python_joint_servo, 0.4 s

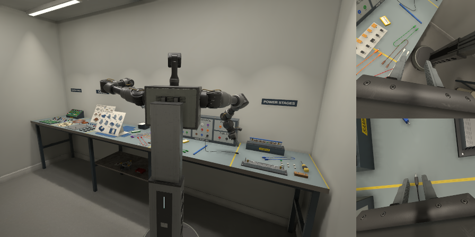R joints 87 37 -132 82 -70 -13 -122, 502 -491 94, -5 -47 -88, -99 13 -2, 30. L joints 125 73 -115 102 -75 48 45, 429 401 411, -5 -65 -75, -99 -8 13, 44. Torso joints 916. Base. Camera -1076 -295 659, 95 22 -21, 23 -97 1
right.servo_j([1.524, 0.640, -2.297, 1.435, -1.215, -0.230, -2.135])
right.gripper.move(0.030)
left.servo_j([2.182, 1.280, -2.014, 1.781, -1.308, 0.836, 0.777])
left.gripper.move(0.044)
torso.move(0.916)
base.move(0.000, 0.000, 0.000)

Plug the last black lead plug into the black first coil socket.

right.servo_j([1.484, 0.647, -2.263, 1.409, -1.213, -0.259, -2.210])
left.servo_j([2.183, 1.279, -2.014, 1.779, -1.310, 0.838, 0.775])
